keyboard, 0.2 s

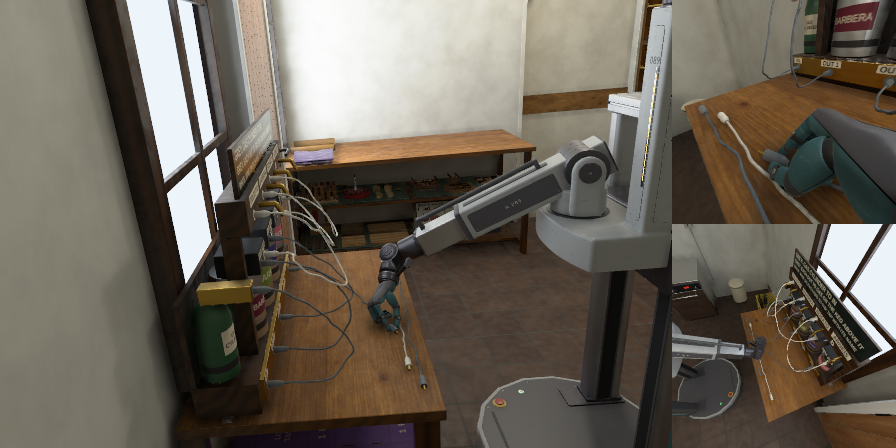R 98 787 1254, 31 75 -59, -86 -4 -50, 0, tips 19 36 121, 16 63 122, 6 36 85, -9 31 77, -18 32 69. Base. Camera 798, -3 34 94, 100 8 0

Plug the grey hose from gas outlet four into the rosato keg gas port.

> thumb 1 6 -2 index 2 -7 -2 middle -1 0 -1 ring -1 -1 -1 little 1 0 -2
